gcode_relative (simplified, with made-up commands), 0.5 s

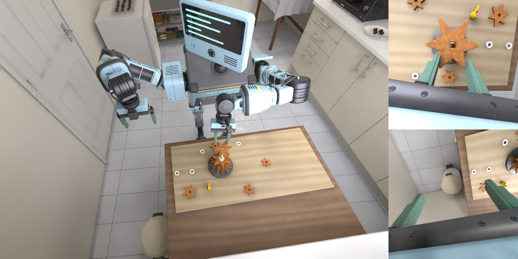R 392 -407 1152, 0 0 -100, 0 100 0, 110. L 449 -54 991, 33 -6 -94, -20 -98 -1, 46. Base. Camera 899 -219 1769, -57 4 -82, 14 99 -5

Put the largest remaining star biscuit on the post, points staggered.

T2 G91 G1 X-0.6 Y-1.5 Z-9.8 A0.0 B0.0 C1.4 S40.2
